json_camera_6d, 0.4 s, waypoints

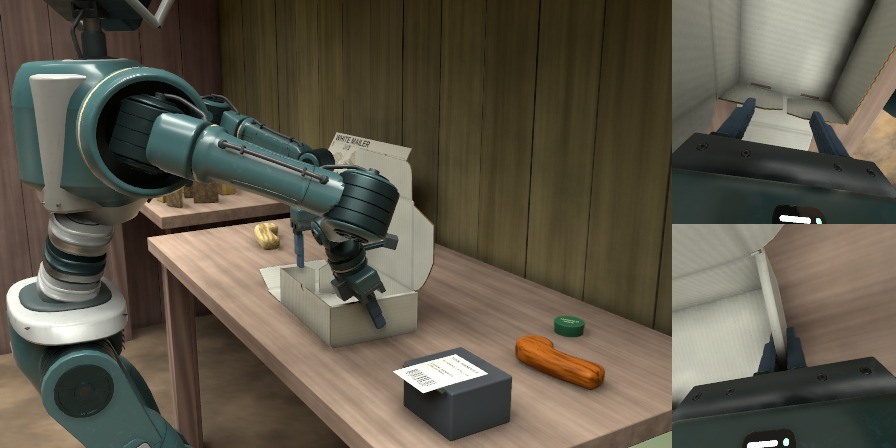R 76 178 1331, 39 83 40, 41 23 -88, 9. L -36 76 1548, 2 97 25, -91 12 -39, 76. Base. Camera 543, -1 -97 -25
{"right": {"position": [0.076, 0.178, 1.331], "rotation": [0.821, -0.511, 0.254, 0.414, 0.227, -0.882], "gripper": 0.009}, "left": {"position": [-0.036, 0.076, 1.548], "rotation": [0.410, 0.221, -0.885, -0.912, 0.120, -0.393], "gripper": 0.076}, "base": [0.000, 0.000, 0.000]}

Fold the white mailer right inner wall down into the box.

{"right": {"position": [0.076, 0.183, 1.333], "rotation": [0.823, -0.508, 0.253, 0.414, 0.231, -0.881], "gripper": 0.007}, "left": {"position": [-0.046, 0.058, 1.560], "rotation": [0.549, 0.198, -0.812, -0.835, 0.148, -0.529], "gripper": 0.072}, "base": [0.000, 0.000, 0.000]}
